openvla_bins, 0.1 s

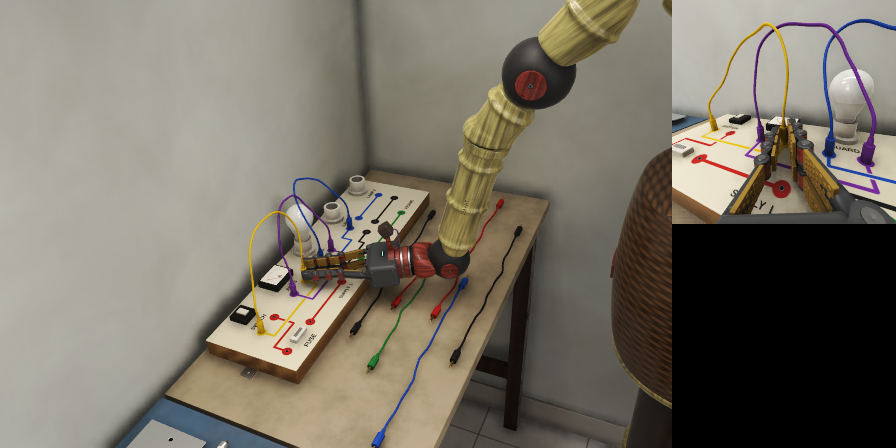R -49 96 1347, -97 11 20, 10 -56 82, 12. Base. Camera 878, -9 -83 -55

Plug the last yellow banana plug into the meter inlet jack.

127 127 128 128 128 128 0 128 128 128
